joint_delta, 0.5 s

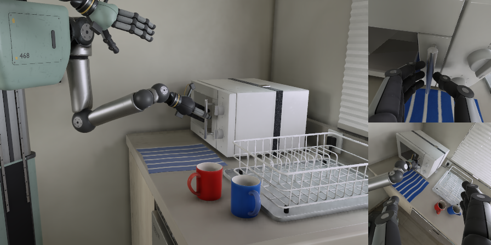R joints 155 32 -139 130 -1 6 -166, 468 51 463, 31 76 -57, 93 -11 35, 126, tips 0 -75 145, 23 74 147, 0 74 147, -23 74 147. L joints 0 -3 8 119 59 -43 61, 514 501 156, 55 69 -46, 78 -62 -1, 16, tips 0 16 143, 23 -18 146, 0 -18 146, -23 -18 146. Torso joints 897. Camera 1093 -802 466, -45 86 -23, 88 47 1

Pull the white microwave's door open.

L499500500502500500500498t500501502i500503501m500503501r500503501
